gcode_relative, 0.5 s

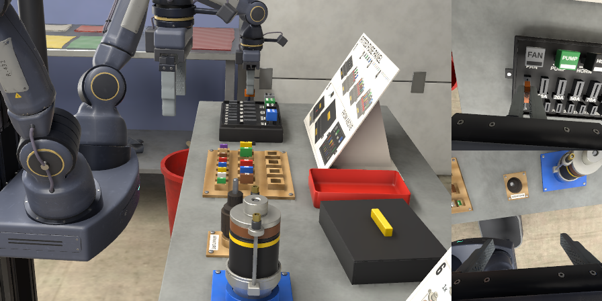R 325 -328 291, 0 0 -100, 0 -100 0, 110. L 429 460 90, 0 0 -100, 5 -100 0, 8. Base. Camera 477 -1353 596, -6 93 -36, 100 7 2

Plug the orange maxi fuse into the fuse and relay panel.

T1 G91 G1 X-0.1 Y-0.3 Z-0.1
T2 G91 G1 X-0.3 Y-0.9 Z-18.7 A0.0 B0.0 C0.0 S0.0
